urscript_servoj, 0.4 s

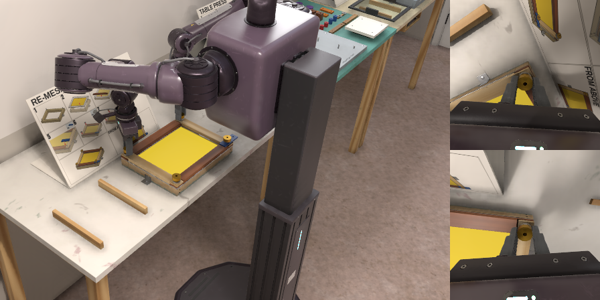R joints 83 38 -110 101 -66 -10 -41, 433 -157 68, 0 0 -100, 21 -98 0, 25. L joints 87 28 -115 98 -64 -6 38, 432 110 68, -1 0 -100, 85 -53 0, 25. Torso joints 824. Base. Camera -575 1069 1131, 44 -66 -61, -80 -59 7
servoj([1.4456, 0.6599, -1.9236, 1.7574, -1.1599, -0.1787, -0.7077]) # right
rq_move(197) # right
servoj([1.5150, 0.4926, -2.0151, 1.7189, -1.1091, -0.1129, 0.6561]) # left
rq_move(196) # left
set_torso([0.824])
set_base([0.000, 0.000, 0.0000])

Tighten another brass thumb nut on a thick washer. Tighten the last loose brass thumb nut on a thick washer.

servoj([1.3588, 0.6795, -1.8068, 1.7437, -1.2291, -0.2293, 0.1198]) # right
rq_move(254) # right
servoj([1.6164, 0.4424, -2.1535, 1.7323, -1.0052, -0.0477, -0.1523]) # left
rq_move(254) # left
set_base([0.000, 0.000, -0.0001])
